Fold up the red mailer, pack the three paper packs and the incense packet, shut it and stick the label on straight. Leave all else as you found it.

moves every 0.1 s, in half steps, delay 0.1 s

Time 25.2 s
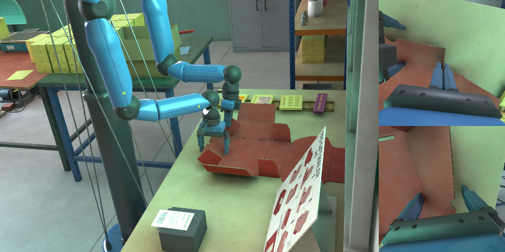C528 R498729620497600501406497533093e427655591 L515715647482598506534500594007e460655688

R508506496 L515504493
L508504495499496497524
L503504499
L503504499499498496500
hold
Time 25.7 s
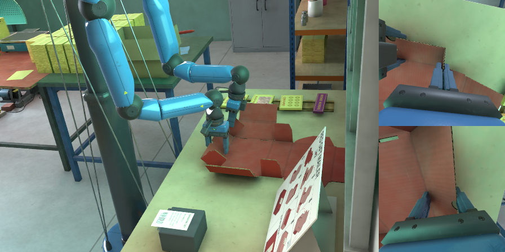C528 R502728618498600501406498533059e429655591 L518715646478597507534501594007e464655685

hold
hold
R495510502502498507490
R500510500501498504500
R507508498 L506494500499500496500
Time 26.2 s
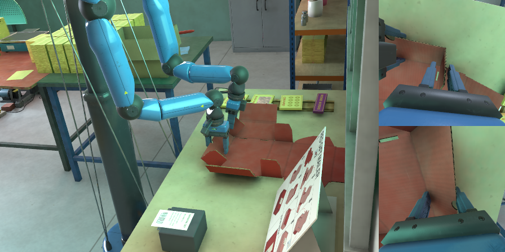C528 R502728618498600501406498533058e429655591 L518716646480598507533500594031e463655686

R512508496499496502500 L531460496491500471500
R515506495500498500500 L557430491484506451540
R513508494500498500490 L558440487487536465540
R513506494500498500490 L554468486497570484540
R506506496499500502490 L559488485505582493540
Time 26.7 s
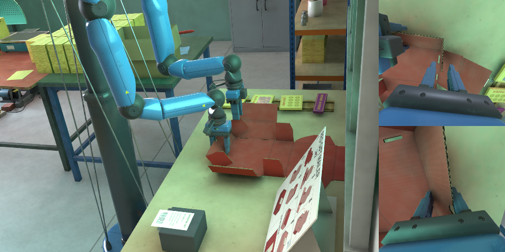C528 R505728618501600500405501532042e431655592 L527704645504600499544499590031e459655689

R503506497501500503490 L564494483506580496540
R498508499501500504490 L563494480506580496540
R496506499501500504490 L560496481506580496528
R494506500501498504490 L568502478505578498500
R494506500501500504490 L579508471504580499500
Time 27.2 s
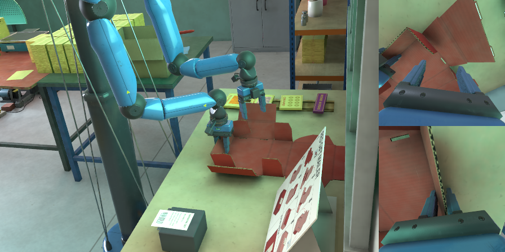C528 R507728617502600500405502533024e431655592 L544702640508600499594493533083e471654681

R494506500501500504492 L588516464506580502500
R496506501501500504492 L588520462505572504500
L558514476504544501500
L519504494500516500500
hold
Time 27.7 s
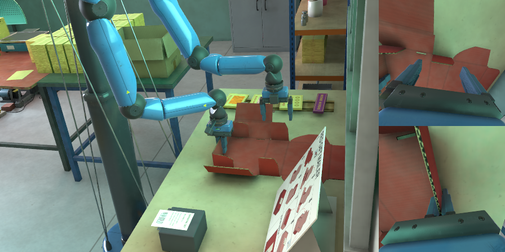C528 R506728617501600500405501532007e431655592 L565706631505600499595495468094e492645671

hold
L498500499
hold
L501502498
L501502498
